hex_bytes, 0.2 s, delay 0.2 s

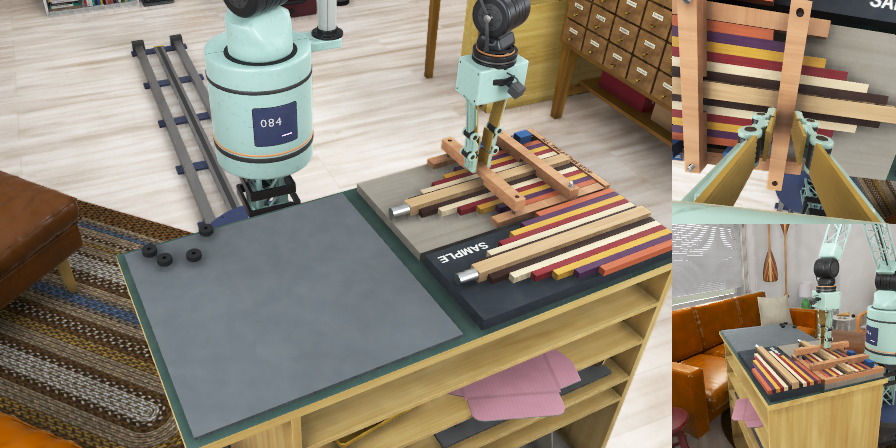R 318 832 1316, 0 100 1, -90 0 -44, 25. Camera 927, 0 61 79, 100 0 0

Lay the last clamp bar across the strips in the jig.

8027FD83B800800800E8B
